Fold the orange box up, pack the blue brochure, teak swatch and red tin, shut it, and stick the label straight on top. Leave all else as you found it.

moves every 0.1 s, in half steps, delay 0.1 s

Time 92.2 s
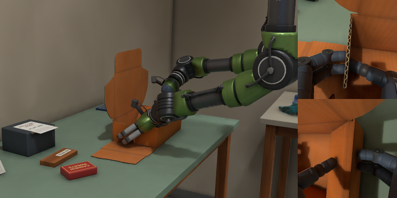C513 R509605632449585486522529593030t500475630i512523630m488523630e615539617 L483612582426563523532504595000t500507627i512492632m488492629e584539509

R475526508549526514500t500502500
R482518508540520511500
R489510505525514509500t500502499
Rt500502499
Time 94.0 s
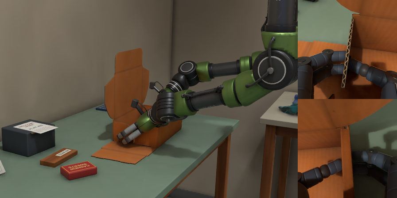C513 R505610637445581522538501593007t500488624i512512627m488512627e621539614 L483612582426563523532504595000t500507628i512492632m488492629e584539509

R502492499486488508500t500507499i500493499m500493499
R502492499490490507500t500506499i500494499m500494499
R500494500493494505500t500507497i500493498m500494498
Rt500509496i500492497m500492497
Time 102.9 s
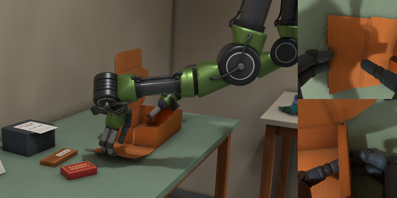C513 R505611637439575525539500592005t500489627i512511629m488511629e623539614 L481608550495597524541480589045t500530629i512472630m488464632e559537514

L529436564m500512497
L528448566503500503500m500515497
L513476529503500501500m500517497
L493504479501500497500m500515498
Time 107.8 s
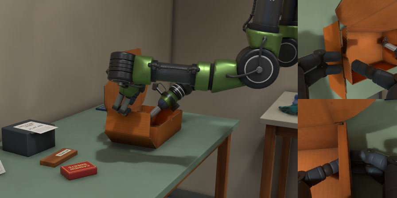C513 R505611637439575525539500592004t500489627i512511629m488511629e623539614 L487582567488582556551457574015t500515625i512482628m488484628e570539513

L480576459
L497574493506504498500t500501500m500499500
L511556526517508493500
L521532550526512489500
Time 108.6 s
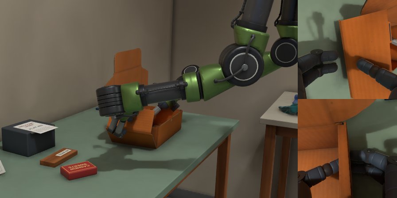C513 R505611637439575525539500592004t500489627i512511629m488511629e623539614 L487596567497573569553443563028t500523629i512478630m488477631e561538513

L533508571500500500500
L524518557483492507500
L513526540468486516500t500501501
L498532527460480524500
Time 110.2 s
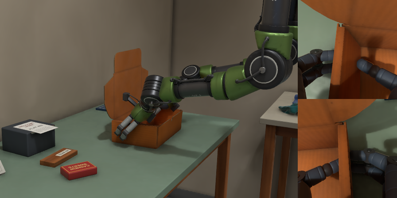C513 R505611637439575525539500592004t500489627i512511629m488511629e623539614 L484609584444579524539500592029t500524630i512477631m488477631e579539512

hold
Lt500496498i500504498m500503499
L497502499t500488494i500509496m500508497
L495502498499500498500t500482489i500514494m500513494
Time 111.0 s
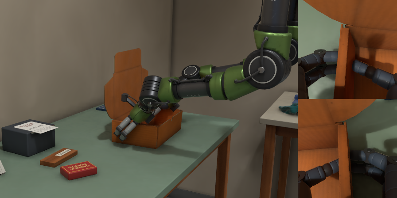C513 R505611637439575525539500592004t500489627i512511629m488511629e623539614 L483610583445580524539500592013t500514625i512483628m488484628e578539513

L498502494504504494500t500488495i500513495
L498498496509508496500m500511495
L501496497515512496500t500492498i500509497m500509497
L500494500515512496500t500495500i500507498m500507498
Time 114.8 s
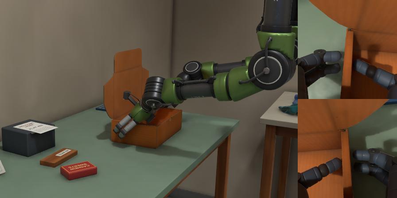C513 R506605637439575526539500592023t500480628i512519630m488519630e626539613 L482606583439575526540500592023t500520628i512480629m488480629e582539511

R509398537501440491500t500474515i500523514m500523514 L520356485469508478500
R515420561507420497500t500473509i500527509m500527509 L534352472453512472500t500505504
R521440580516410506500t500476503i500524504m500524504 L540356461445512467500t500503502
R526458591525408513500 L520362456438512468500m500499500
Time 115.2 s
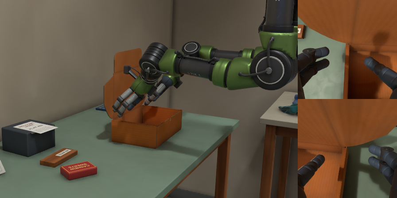C513 R507589641436576511515498599085t500447645i512549646m488549645e622539614 L485584581447582519544508589060t500539639i512461640m488461641e581539511

R528466595533408516500t500490500i500512500m500512500 L493370457438512468500
R527470593544412516500 L463402470450510474500
R526474591552418515500 L445438484463506481500
R525478589562424513500 L456472493478504490500
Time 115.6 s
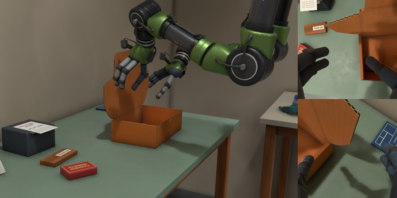C513 R510583656430571489466481592123t500429646i512569647m488568647e610538623 L486564575462592495553527580063t500541640i512461640m488460641e566538520

R526482587570430507500
R525486583575436498500 L492496497
R524488581578442488500
R522490582577444476500
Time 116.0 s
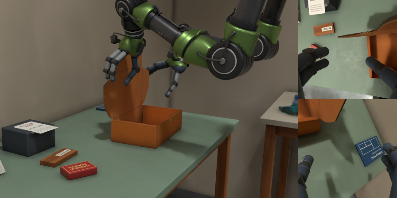C513 R514580670431571487437450559125t500428646i512570647m488570647e605537629 L480561574466593487556532577063t500541640i512461640m488460641e558536525

R519496581576446465500
R518500582569446453500
R516502582561444445500
R516506582550440439500
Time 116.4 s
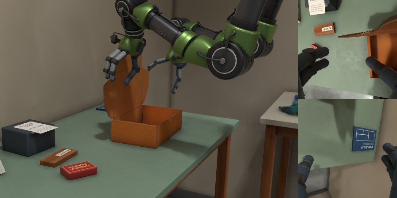C513 R518580684446584500417446513125t500428646i512570647m488570647e600535632 L480561574466593487556532576063t500541640i512461640m488460641e557536525

R518510584539434440500
R519514585529426442500
R520518587520420446500
R520520592511414454500
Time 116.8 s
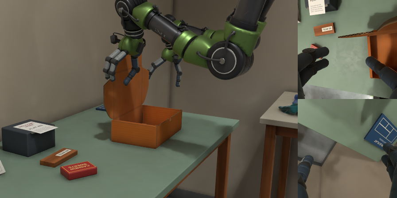C513 R521582698473596508407477471125t500428646i512570647m488570647e589531637 L480561574466593487556532576063t500541640i512461640m488460641e557536525

R522520591501414462500
R519518581493432473500
R516514563489454481500
R512508538493476488500
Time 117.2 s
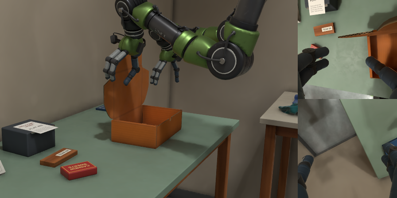C513 R524585712494600502427497432125t500428646i512570647m488570647e583525645 L480561574466593487556532576063t500541640i512461640m488460641e558536525

hold
hold
hold
hold
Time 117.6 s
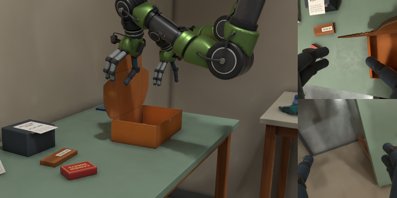C513 R526586717499600498434498425125t500428646i512570647m488570647e581523649 L480561574466593487556532576063t500541640i512461640m488460641e558536525

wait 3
L503500497
hold
R501498497
hold
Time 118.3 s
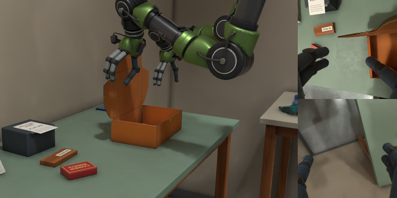C513 R526586717499600499434498425125t500428646i512570647m488570647e581523648 L480561574466593487556532576063t500541640i512461640m488460641e558536525

L501498497
hold
B500500501
B504498510
B510496527
B517493544
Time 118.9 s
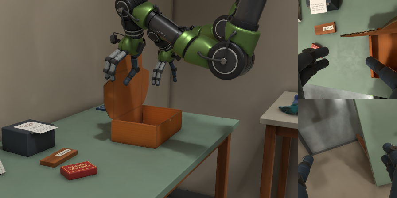C513 R522586716499600499436498423125t500428646i512570647m488570647e580523648 L480561571466593486554532578063t500541640i512461640m488460641e558536525

B522491556
B524490562
B524491561
B520492553
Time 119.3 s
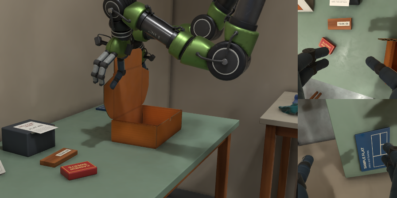C513 R488587705499600498450498414125t500428646i512570647m488570647e559523648 L471561555469593480541532586063t500541640i512461640m488460641e556536522

B515494539
B507497521
hold
hold
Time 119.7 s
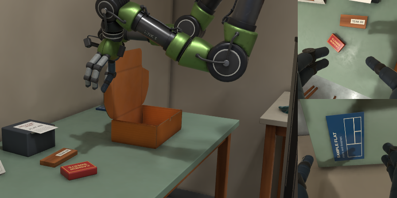C513 R470587695500600499458499409124t500428646i512570647m488570647e543523645 L468561545471593478532532589063t500541640i512461640m488460641e556536520

hold
hold
hold
R500502498 L498502498
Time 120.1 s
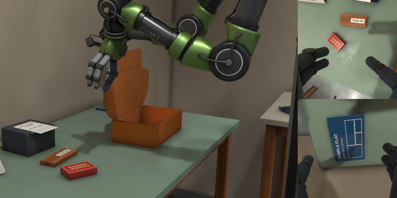C513 R472586695499600498458498409124t500428646i512570647m488570647e544523645 L468561545471593477532532589063t500541640i512461640m488460641e556536520

R504510498e498510500 L502510498e498512500
R506524497e498526500 L506524497e498526500
R504536500e496540500 L506538499e498540500
R502540500e496542502 L504540500e496544500
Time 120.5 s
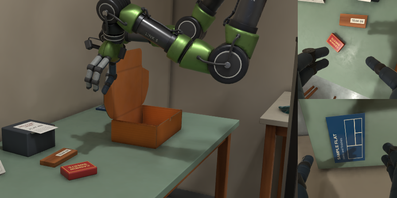C513 R472589695499600498458498409124t500428646i512570647m488570647e544524645 L468563545471593477532532589063t500541640i512461640m488460641e556538520

R500530500e496530502 L502532500e496532500
L500516498
hold
hold
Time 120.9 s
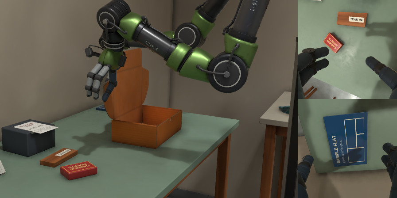C513 R471594695499600498458498409124t500428646i512570647m488570647e543530645 L468568545471593477532532589063t500541640i512461640m488460641e556544520

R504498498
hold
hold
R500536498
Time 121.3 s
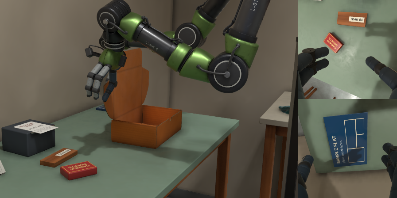C513 R471594695499600498458498409124t500428646i512570647m488570647e544530645 L468568545471593477532532589063t500541640i512461640m488460641e556544520

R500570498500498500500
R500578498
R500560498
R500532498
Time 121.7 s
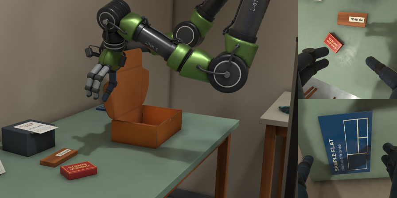C513 R471603695500600498459498409124t500428646i512570647m488570647e542529645 L468568545471593477532532589063t500541640i512461640m488460641e556544520

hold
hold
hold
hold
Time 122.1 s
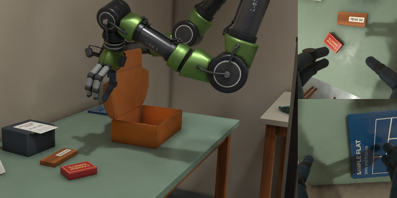C513 R471606695499600498459498409124t500428646i512570647m488570647e541528646 L468568545471593477532532589063t500541640i512461640m488460641e556544520

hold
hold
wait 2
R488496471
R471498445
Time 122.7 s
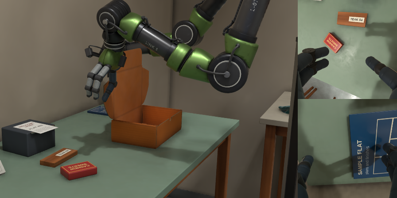C513 R471606695499600498459498409124t500428646i512570647m488570647e541528646 L468568545471593477532532589063t500541640i512461640m488460641e556544520

R459498424
R454498423
R467496442
hold
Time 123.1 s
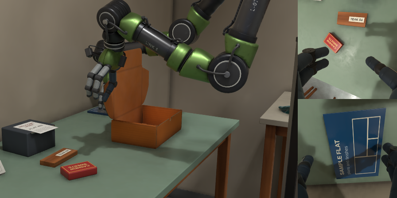C513 R464606684499600499459498409124t500428646i512570647m488570647e537527643 L468568545471593477532532589063t500541640i512461640m488460641e556544520

hold
hold
hold
hold
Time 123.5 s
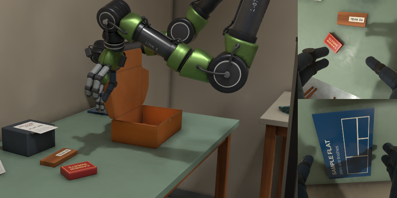C513 R463606682499600498459498409124t500428646i512570647m488570647e536526641 L468568545471593477532532589063t500541640i512461640m488460641e556544520

hold
R502520498
R502540498
R504542498500502500500
R504530500
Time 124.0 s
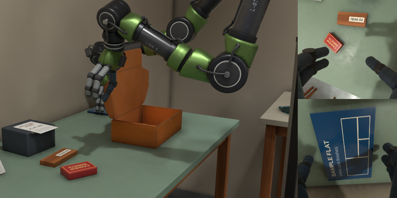C513 R463609681499600498459498409124t500428646i512570647m488570647e534525642 L468568545471593477532532589063t500541640i512461640m488460641e556544520

hold
Rt500501500
hold
Ri500500499
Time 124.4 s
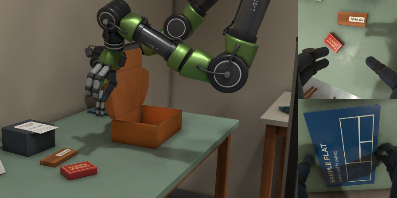C513 R463612682499600499458499409125t500428646i512570647m488570647e532522642 L468568544471593478532532589063t500541640i512461640m488460641e556544520

Rt500501500
R504504498
Rt500509500i500492500m500492500
Rt500513500i500487500m500488500
Rt500513500i500487500m500488500
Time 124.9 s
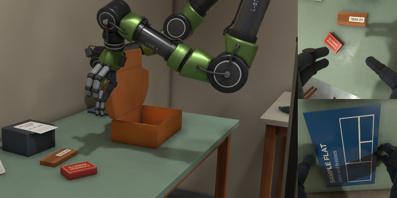C513 R463612681499600499458499409120t500430645i512567646m488568646e532522642 L468568545471593478532532589063t500541640i512461640m488460641e556544520

Rt500514500i500487500m500487500
Rt500514501i500487501m500487501
Rt500505501i500497501m500498501
Rt500509502i500493501m500495501
Rt500515503i500489502m500491502
Rt500517502i500487501m500489501
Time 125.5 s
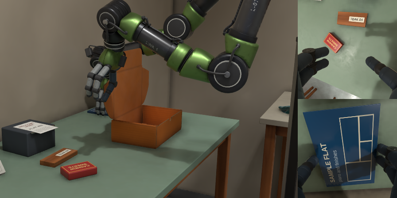C513 R463612682499600499458499409101t500440645i512558646m488558646e532522642 L468568545471593478532532589063t500541640i512461640m488460641e556544520

Rt500518501i500486501m500487501
Ri500486501
Rt500517501
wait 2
R506494497 L465534508499500492500
R506480497 L430570519496500484500
R504454498 L400598524493500477500
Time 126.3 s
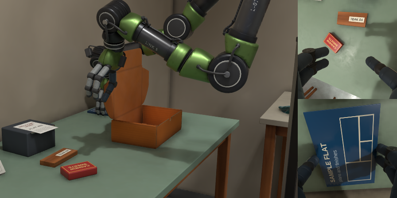C513 R463612682499600499458499409100t500441645i512558646m488558646e532523642 L467569545471593477533532589063t500541640i512461640m488460641e555543520

R497428494 L394604525493500477500
R484408466494496503500 L404596524495500478500
R470400431490492503500 L420582520496500484500
R456396405487490506500 L445556513499500490500
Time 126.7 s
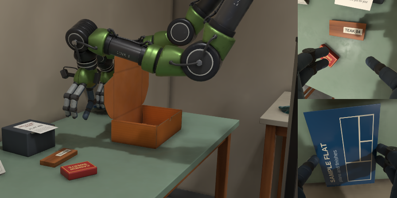C513 R462603680499600498458498409100t500441645i512558646m488558646e536526640 L451586549484595474536530588063t500541640i512461640m488460641e537536525

R453398391484488504500 L468532506
R456396386482486504500 L486514502
R464396382482484504500
R473398378480482504500
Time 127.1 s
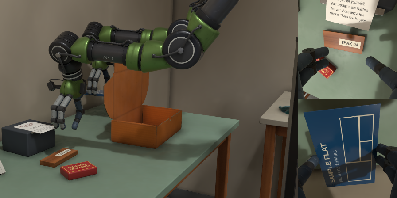C513 R455587664497599490465490407100t500441645i512558646m488558646e535527635 L444593551489596473538529588063t500541640i512461640m488460641e527530528

R481398377480480504500
R487398377480480504500
R491398376483478506500
R487398379484472514500
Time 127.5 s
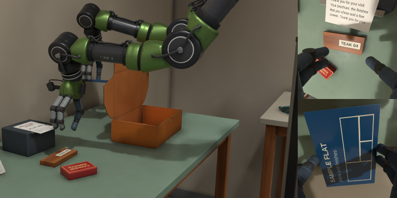C513 R450571644496598480475479406100t500441645i512558646m488558646e534526630 L443593551488596473538529588063t500541640i512461640m488460641e527530528

R483398379487466522500
R485396379487462526500
R492396380489460527500
R501396379489458529500
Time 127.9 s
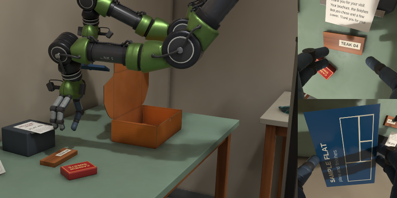C513 R448554625491595471494470405100t500441645i512558646m488558646e533526623 L443593551488596473538529588063t500541640i512461640m488460641e527530528

R510396380490456531500
R524398380490456531500
R536398383492456531500
R551402385492454531500
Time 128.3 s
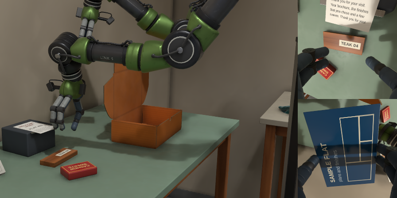C513 R448538605483591463521467408100t500441645i512558646m488558646e535527617 L443593551488596473538529588063t500541640i512461640m488460641e527530528

R563404388494454531500
R578410392494452531500
R590418398496452531500
R608428408496450531500
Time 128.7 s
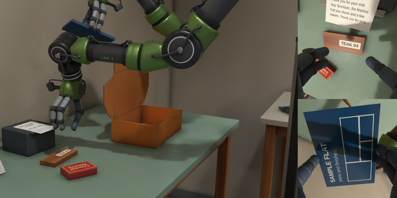C513 R457522586478586455550470418100t500441645i512558646m488558646e538529611 L443593551488596473538529588063t500541640i512461640m488460641e527530528

R621438419498450531500 L502498500
R635454431501450528500
R644470444505450526500
R650494460508450519500
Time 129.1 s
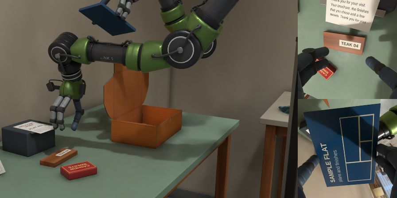C513 R475512572477582448574480436100t500441645i512558646m488558646e547533607 L443593551488596473538529588063t500541640i512461640m488460641e527530528

R652518474512450513500
R644548489516452502500
R631574502521456491500
R617596514524460483500
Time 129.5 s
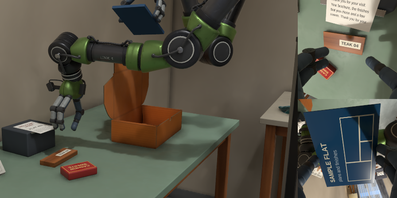C513 R499513566484583447590491458100t500441645i512558646m488558646e561540607 L443593551488596473538529588063t500541640i512461640m488460641e527530528

R608610523527464477500
R601614536529470472500
R594616547529476470500
R581620557530486466500
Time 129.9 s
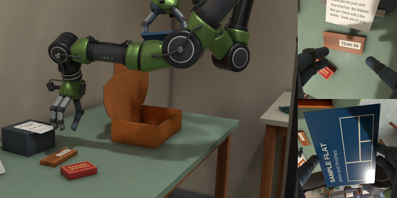C513 R517530570503591458596486476100t500441645i512558646m488558646e577545615 L443593551488596473538529588063t500541640i512461640m488460641e527530528

R570624560532496464500
R554628566534504466500
R536632568535512472500
R500630566529514490500
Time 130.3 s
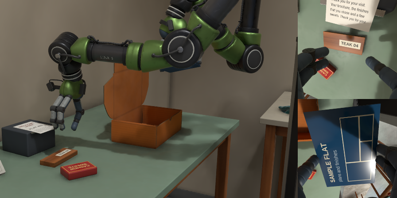C513 R529550579523594475593471477100t500441645i512558646m488558646e591547623 L444593551488596473538529588063t500541640i512461640m488460641e527530528

R463626561526514511500
R437618560523512527500
R429612561522510536500
R435596562520508536500
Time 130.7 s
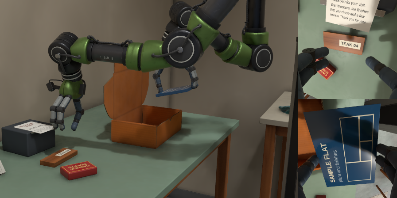C513 R526571590522597488591475466100t500441645i512558646m488558646e600546627 L443593551488596473538529588063t500541640i512461640m488460641e527530528

R446580555518504532500
R464550539513502525500
R481526522
hold
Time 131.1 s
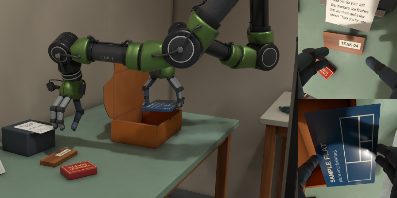C513 R516585599505600497592494461100t500441645i512558646m488558646e606545630 L443593551488596473538529588063t500541640i512461640m488460641e527530528

hold
hold
hold
hold
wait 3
